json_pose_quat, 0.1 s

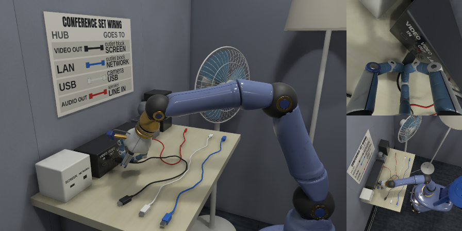R 629 147 41, 56 -11 -82, 19 -95 26, 1, tips 0 -9 133, 6 3 131, -7 6 134. Base. Camera 156 792 441, 40 -87 -30, -91 -42 0
{"arm": {"position": [0.629, 0.147, 0.041], "rotation": [0.096, 0.944, 0.131, 0.286], "gripper": 0.001, "thumb": [0.000, -0.009, 0.133], "index": [0.006, 0.003, 0.131], "middle": [-0.007, 0.006, 0.134]}, "base": [0.000, 0.000, 0.000]}

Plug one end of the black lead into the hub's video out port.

{"arm": {"position": [0.636, 0.146, 0.040], "rotation": [0.099, 0.945, 0.124, 0.285], "gripper": 0.000, "thumb": [0.000, -0.002, 0.128], "index": [0.000, 0.000, 0.128], "middle": [0.002, -0.001, 0.127]}}
